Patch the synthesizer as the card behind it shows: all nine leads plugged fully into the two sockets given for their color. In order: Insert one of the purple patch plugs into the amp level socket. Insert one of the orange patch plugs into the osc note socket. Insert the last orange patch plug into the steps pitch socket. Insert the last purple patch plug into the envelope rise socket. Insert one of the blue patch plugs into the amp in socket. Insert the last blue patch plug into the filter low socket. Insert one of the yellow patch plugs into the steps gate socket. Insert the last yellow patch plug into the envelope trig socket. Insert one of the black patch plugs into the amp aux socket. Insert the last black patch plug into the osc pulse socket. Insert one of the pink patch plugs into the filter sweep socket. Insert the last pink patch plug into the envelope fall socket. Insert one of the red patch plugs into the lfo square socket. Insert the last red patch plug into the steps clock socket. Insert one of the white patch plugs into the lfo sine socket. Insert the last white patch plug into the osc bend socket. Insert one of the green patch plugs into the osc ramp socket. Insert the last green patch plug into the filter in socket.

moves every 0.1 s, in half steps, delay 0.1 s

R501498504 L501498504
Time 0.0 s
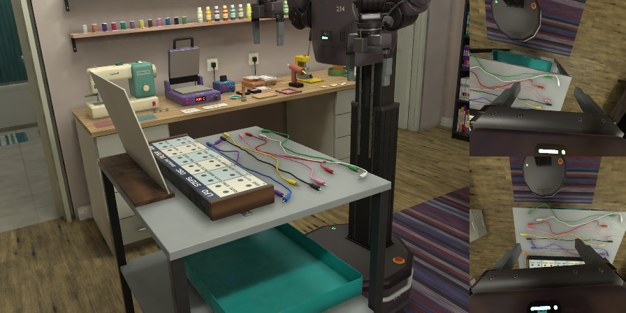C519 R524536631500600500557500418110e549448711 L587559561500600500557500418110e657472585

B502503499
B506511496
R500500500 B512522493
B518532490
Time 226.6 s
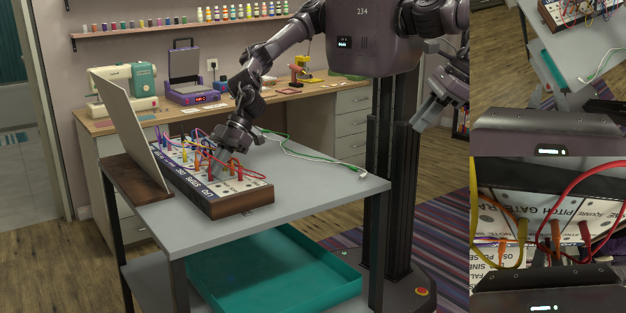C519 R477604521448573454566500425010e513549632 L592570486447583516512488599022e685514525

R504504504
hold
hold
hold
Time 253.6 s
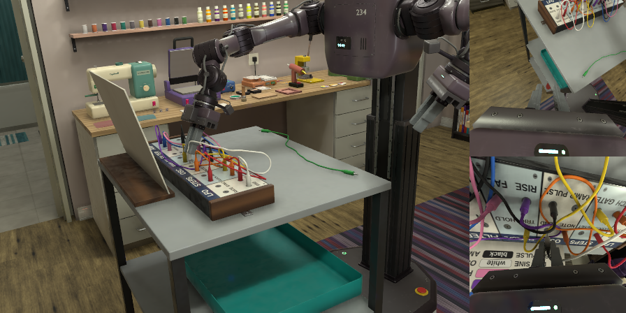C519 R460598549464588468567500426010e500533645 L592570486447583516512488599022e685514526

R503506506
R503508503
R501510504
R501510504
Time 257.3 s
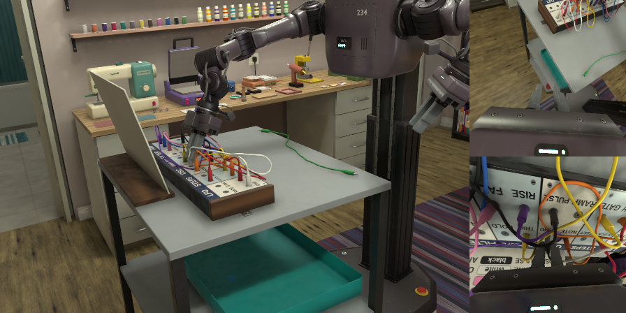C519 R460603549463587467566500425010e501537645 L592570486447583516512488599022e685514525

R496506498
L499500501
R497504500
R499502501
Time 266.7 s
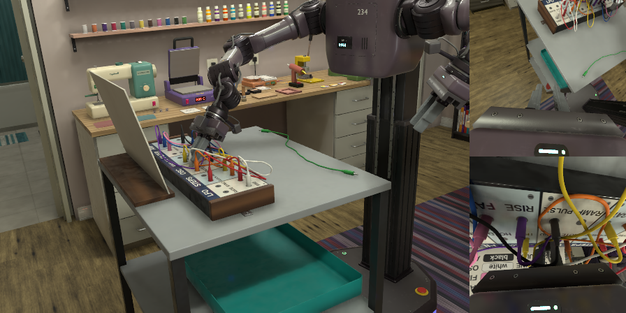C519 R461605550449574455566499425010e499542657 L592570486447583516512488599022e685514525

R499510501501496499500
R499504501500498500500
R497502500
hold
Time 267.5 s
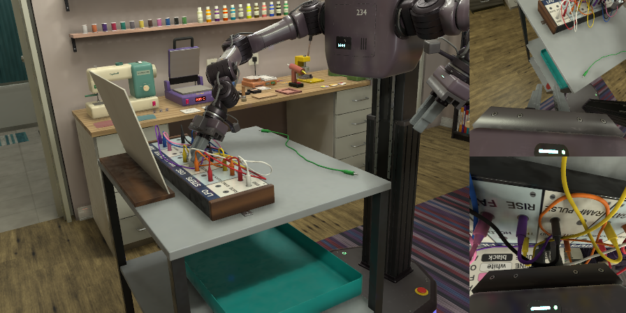C519 R461605550451575456567500426010e499542657 L592570486447583516512488599022e685514525

hold
R501498504500500500500
hold
hold
hold
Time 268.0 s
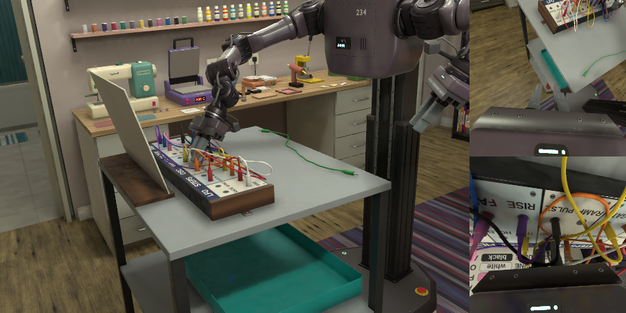C519 R461605549451575456567500426010e498542657 L592570486447583516512488599022e685514526

R501498504500500500513 L495502515500500500497
L487504531499502501500
L468510557500504503500
R501496504 L451516583500506506500
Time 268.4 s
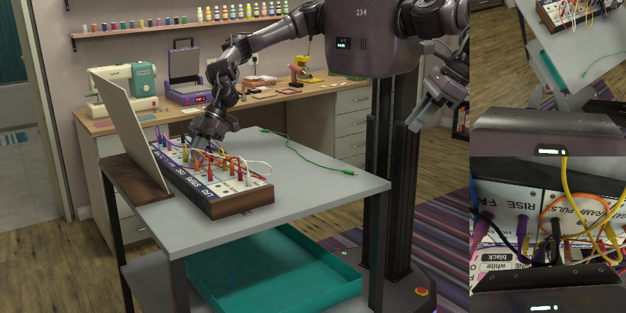C519 R461605549451575456567500426010e498542657 L588572492446583517514488598022e686513526

R503494506497500500500 L434520603500508506500
R507490510496500501500 L422522617500510506500
R517476519 L416524622500510506500
R527458527 L416524622500508508500
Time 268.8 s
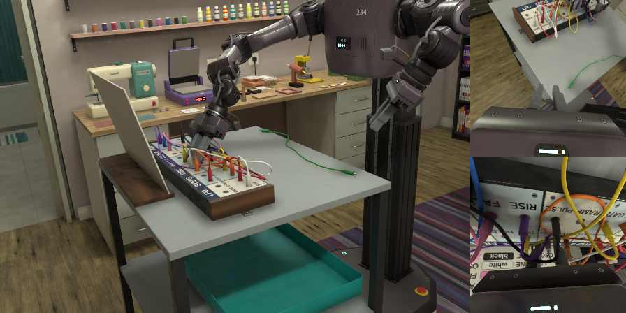C519 R463602552451574455567499426023e498541660 L571577516444581521521489597019e683516523

R537444534501498501500 L418524621500508508500
R543436542506492503500 L419524622498510507500
R543436547515474511500e489466532 L422524625498510507500e410566460
R539438554527454518500 L426524630501508507500
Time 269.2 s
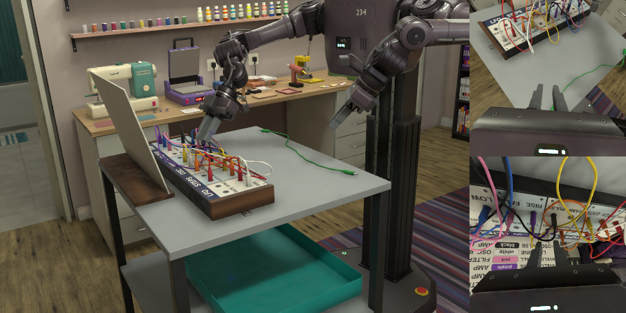C519 R471589560452574454574506433023e496537668 L553583543442577524528491596019e667529515

R529444565537434526500 L431524633501508507500
R522452575541420533500 L437526636498508507500
R512464584541412536500 L441524640498508507500
R501472591541410536500 L445524645500508508500
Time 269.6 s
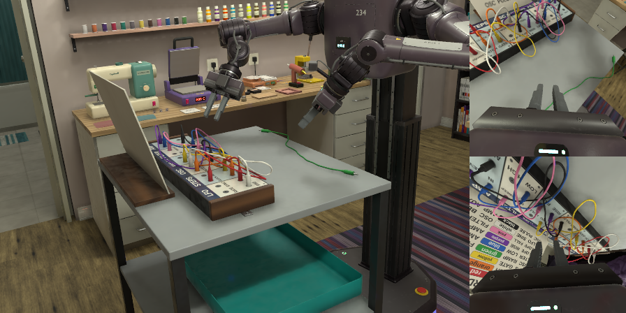C519 R476579573459577451591535479023e494529678 L540588569440575527534493594019e649541512

R493480590538408539500 L451524648500508508500
R489488589535408538500 L455524649498508507500e376558548
R486492589531408540500 L459524651498508507500
R484492590528408540500 L460524652500508508500
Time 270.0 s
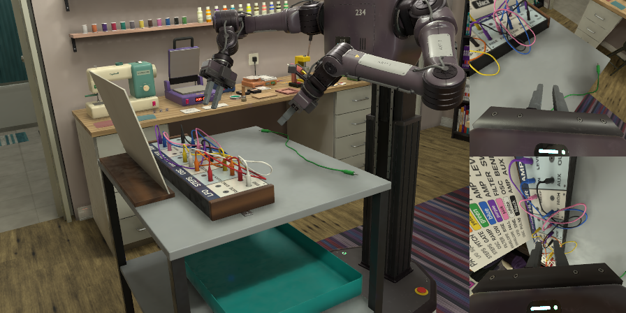C519 R474575593471581449566555550023e499524700 L528594602438572531540496592019e621556519

R484492590524408541500 L472526653500508508500
R486490586522406542500 L482530649500508508500
R487490587519406545500 L501534635500508508500
R486490586515406543500 L519536613500506506500
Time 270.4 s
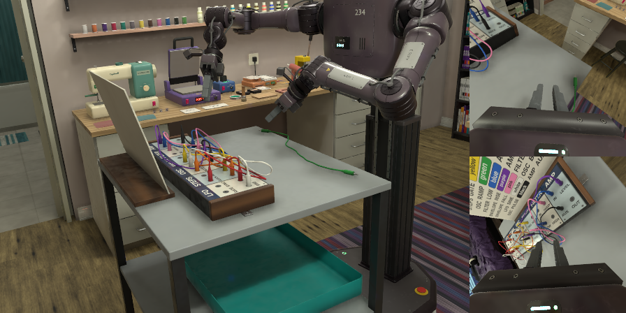C519 R469573615484583446487552584023e511520720 L522601639435568534546499589019e597567541

R486492586513406545500 L532534582
R488492584511406544500 L536528554
R488494584508406544500 L528518528
R486492583504412543500 L516510512
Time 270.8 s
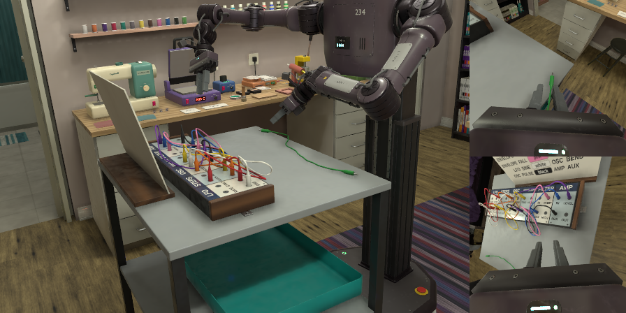C519 R465572635495583445421530553023e519519728 L529608653435568535547500588019e592568548

R487492574501428534500 L508504503
R490494566502446526500
R493494552501466516500
R495494539500484508500
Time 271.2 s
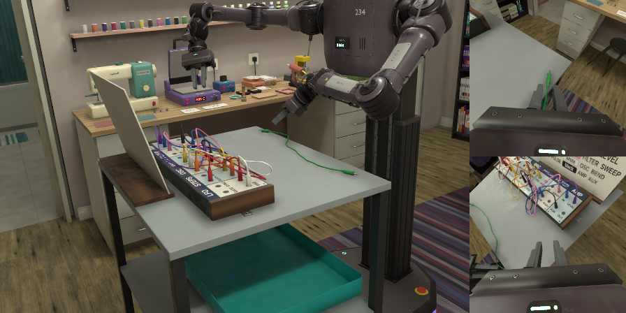C519 R462571649502583444402513515023e522518731 L529608653435568535547500588019e592567548

R497496524500496503500
R501498513
hold
hold
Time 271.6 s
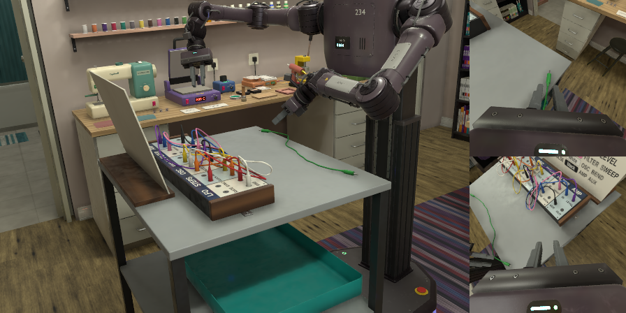C519 R461570653502583444401511513023e523518732 L529608653435568535547500588019e592567548

hold
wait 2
R506498497 L506500497
hold
hold
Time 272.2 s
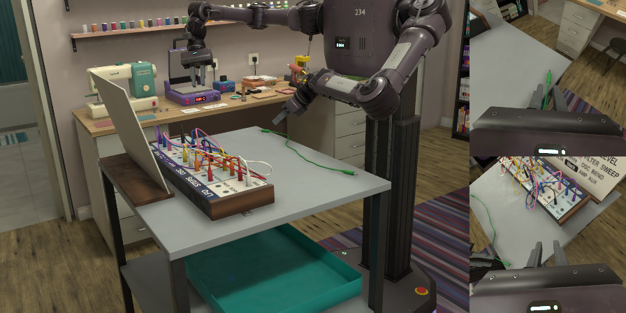C519 R462571653502583444402512513023e523518732 L530608653435568535547500588019e592567548

hold
L494502505500502503500
L485508511
L475516517500504500500
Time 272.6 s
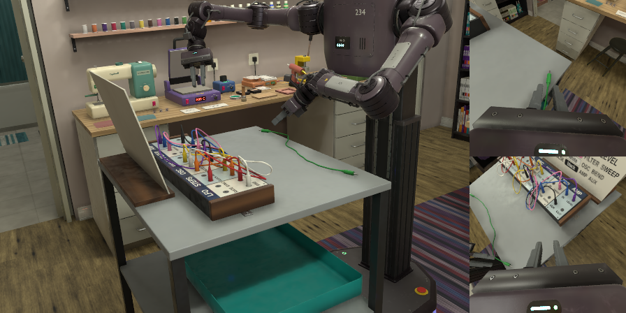C519 R462571653502583444402511513023e523518732 L528609654435567535548500588019e590567549

L468524521500506500500
L472528520501506501500
L481528512501506501500
L490520507
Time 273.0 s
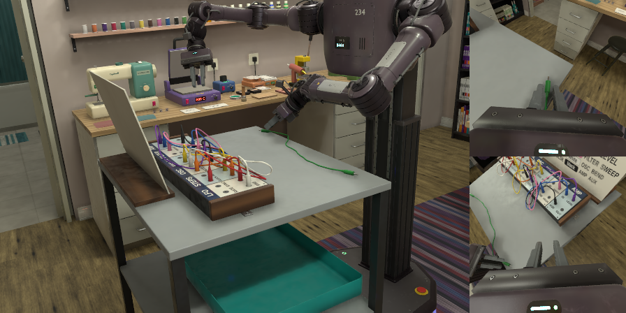C519 R462571653502583444402512513023e523518732 L522615658436567538551500586019e587566552

L497512503500504500500
hold
L503500500
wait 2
L503498500501500501481
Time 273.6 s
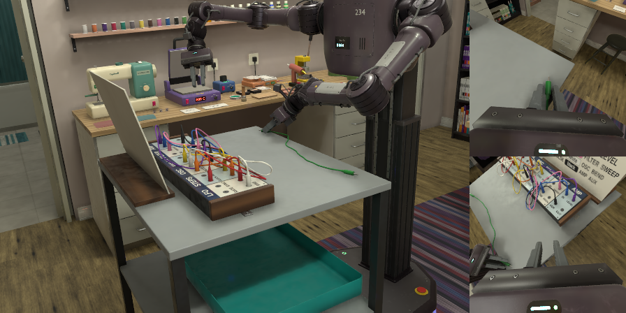C519 R462571653502583444402512513023e523518732 L520617658437567540553500585019e586566553

hold
hold
hold
hold
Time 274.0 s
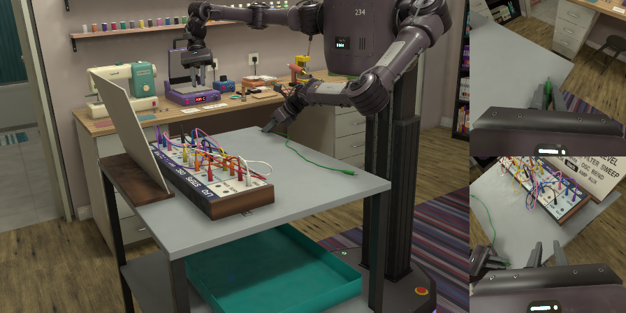C519 R462571653502583444402512513023e523518732 L520617658437566540553500585010e586566553

hold
hold
hold
Le508512506
Le518524508
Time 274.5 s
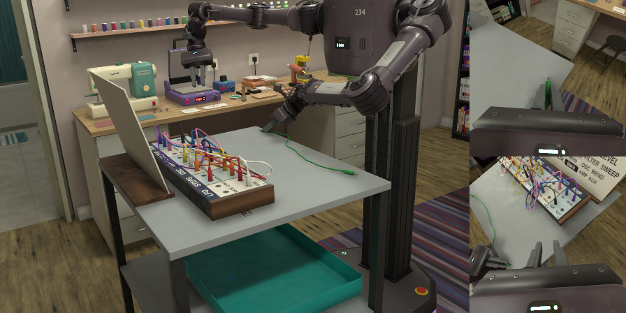C519 R462571653502583444402512513023e523518732 L520617658437566540553500585009e587567553

Le524530508
L504496499e524528508
L507490496e521520505
L510474491501496499500e520516501
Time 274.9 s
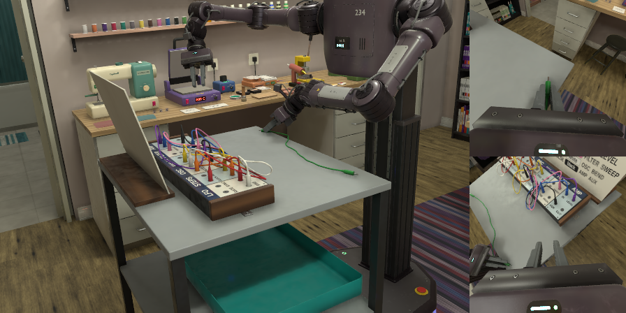C519 R462571653502583444402512513023e523518732 L521617658437566540553500585009e591571554

L516450482507486493500e527520500
L521428470516472485500e542534508
L518412454531450477500e568558533
L509406435541432471500
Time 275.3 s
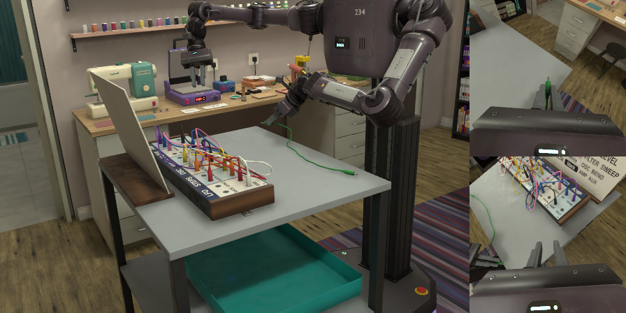C519 R462571653502583444402512513023e523518732 L523607655436567537543491590009e598576554

L497412413547422468500
L484426396551416470500
L470448384552414471500
L458466376552412474500
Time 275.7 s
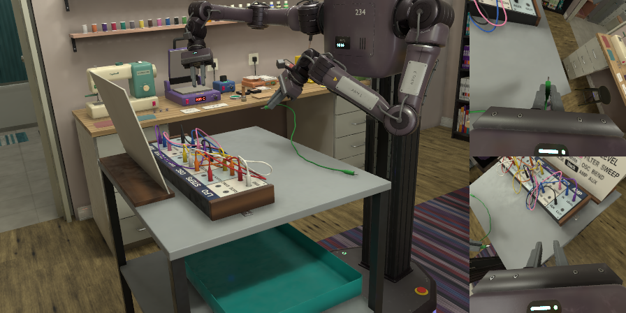C519 R462570653502583444402511513023e523518732 L523588636434571525485455588010e619591574

L449480376553412478500
L446488379552412483500
L447492383553410487500
L452494387553410493500
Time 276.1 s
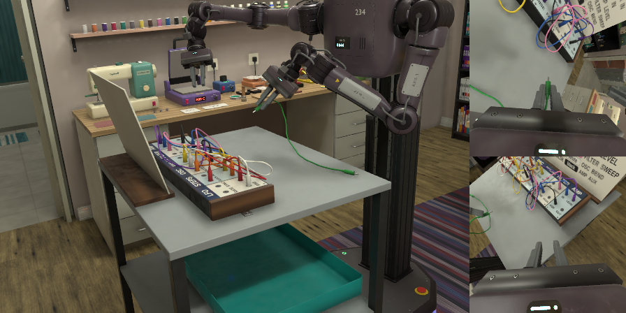C519 R462571653502583444402512513023e523518732 L512583609435575512432436535010e620592586

L456494389553408495500
L460492391552408498500
L462492396551410502500
L464494401551410505500
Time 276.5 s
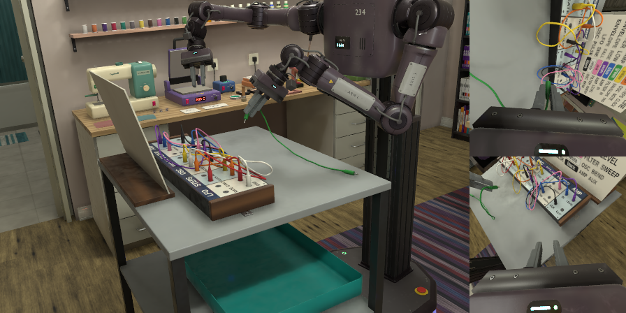C519 R462571653502583444402511513023e523518732 L501582582436577496435443450010e611589577

L465494405549408509500
L465494411549410512500
L460496417547412516500
L452500427544416519500
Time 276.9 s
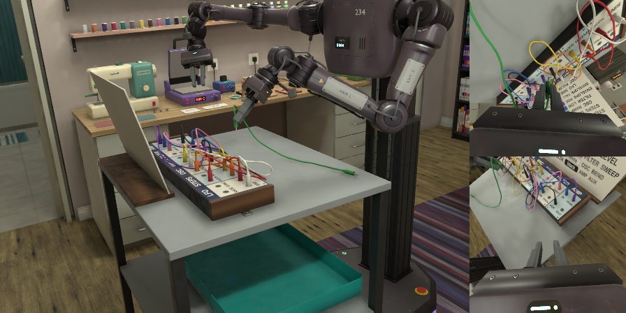C519 R462571653502583444402511513023e523518732 L492581561438576481491470405010e603585569

L445508437537426517500
L447522451530442516500
L465546470518464511500
L484564485507484507500
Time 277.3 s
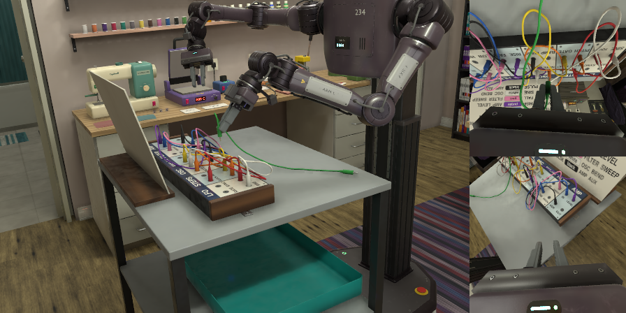C519 R462571653502583444402512513023e523518732 L482584549441576471539496408010e595580568

L497562497503494503500e513512515
L506546503
L506528503
L504516502
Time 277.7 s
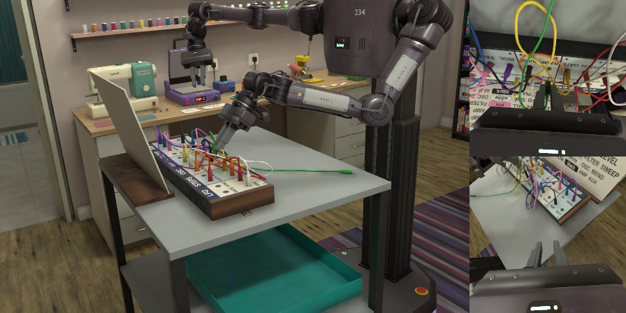C519 R462570653502583444402511513023e523518732 L479597547442575469547500412010e597581571

hold
hold
hold
hold
hold
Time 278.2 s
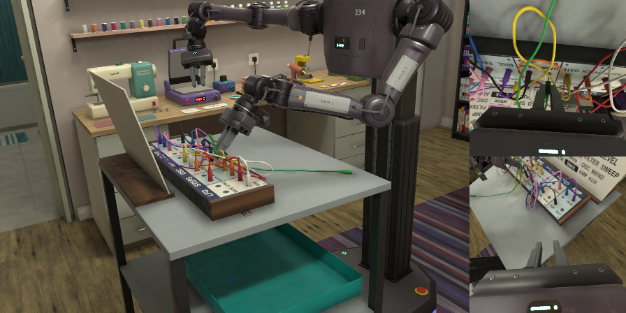C519 R462571653502583444402512513023e523518732 L479599547442575469547500412010e597582572

hold
L503496500
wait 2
L506502500501500504500
L510508502e510508502
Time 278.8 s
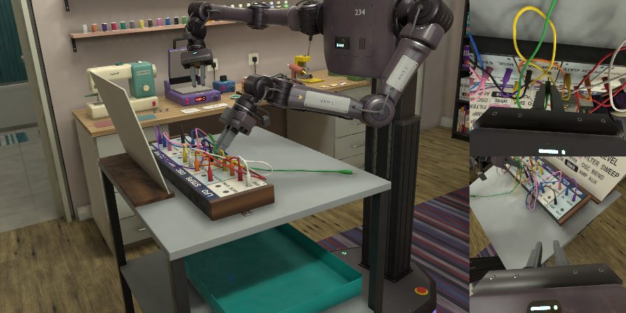C519 R462571653502583444402512513023e523518732 L479599547441575469547500412010e598582572

L507510502503500503500e509504498
L504512502e503500497
L503514500
L504518499
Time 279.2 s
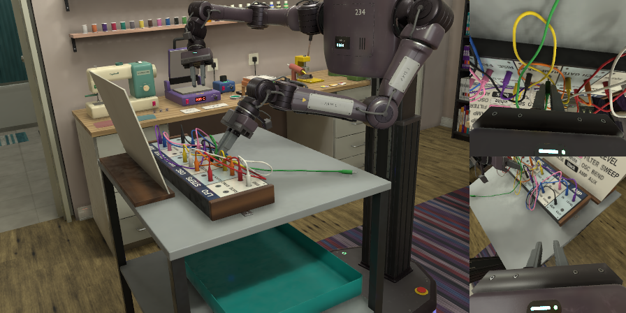C519 R462570653502583444402511513023e523518732 L480601548440574470547502412010e600583571

L503518497500500497500
L504522499
L504524499502500496500
L507528499503500494500
